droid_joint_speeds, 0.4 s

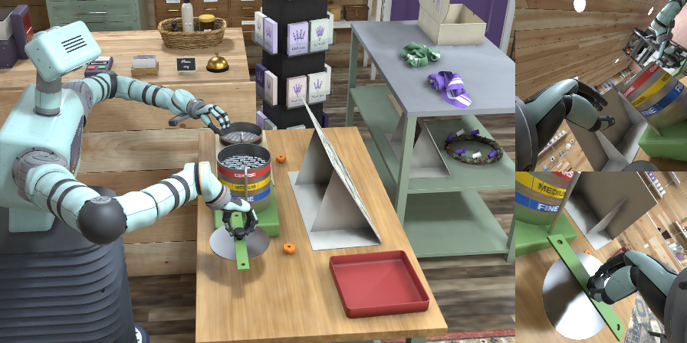R joints 89 81 -77 118 84 -63 70, 528 -224 910, 0 0 -100, 97 26 0, 23, tips 12 22 104, 18 58 105, 4 58 105. L joints 17 77 -13 118 -6 15 72, 501 229 963, 55 -61 -58, -39 42 -82, 22, tips 13 -22 104, 18 -57 105, 3 -56 105. Torso joints 167. Base. Camera 487 -1530 1847, 6 86 -51, 100 -7 -1

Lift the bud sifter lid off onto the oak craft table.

[-0.35, -0.19, -0.11, -0.09, -0.60, 0.26, 0.17, 0.90, 0.000, 0.000, 0.000, 0.000, 0.000, 0.000, 0.000, 0.000, 0.000, 0.00, -0.01, -0.01, -0.01, -0.01, 0.00, -0.01, 0.73, 0.000, 0.000, 0.000, 0.000, 0.000, 0.000, 0.000, 0.000, 0.000, 0.003, 0.000, 0.000, 0.000]
